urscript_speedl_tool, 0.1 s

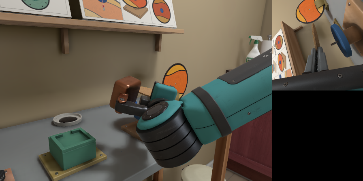R 53 149 504, -1 3 100, -25 97 -4, 3. Camera 265, 1 25 97, 100 -2 0

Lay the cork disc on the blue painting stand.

speedl(in_tool([-0.004, 0.015, -0.066, -0.03, -0.32, -0.59]), a=5)
rq_move(255)
